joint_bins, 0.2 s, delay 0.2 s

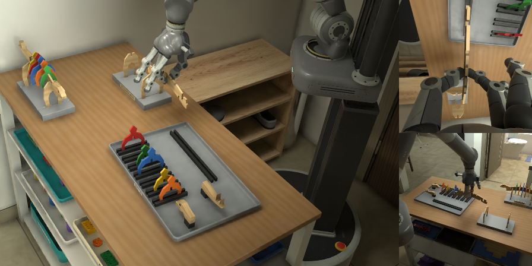R joints -17 27 1 106 -10 49 -37, 582 174 186, 7 6 -100, 77 63 9, 0, tips 0 -13 175, 30 94 176, 0 10 177, -30 98 175. Torso joints 790. Camera 418 1649 1127, 2 -79 -62, -99 -10 9

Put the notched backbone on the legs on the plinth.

145 135 128 112 127 139 105 0 128 128 128 128 128 128 128 128 128 128 128 128 128
